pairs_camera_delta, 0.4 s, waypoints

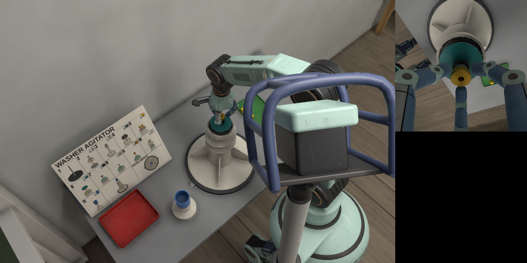R 84 -57 1331, 4 51 86, 25 -84 49, 35, tips 0 -26 146, 23 13 146, -22 13 146. Base. Camera 1463, -5 -52 -85

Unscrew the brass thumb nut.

position x=+0 y=+0 z=+0 rotation rx=+2.4 ry=+28.2 rz=+47.2 thumb thumb_x=+0 thumb_y=+1 thumb_z=+0 index index_x=+0 index_y=-1 index_z=+0 middle middle_x=+0 middle_y=+0 middle_z=+0 | base forward=-1 left=+0 turn_left=+0.0
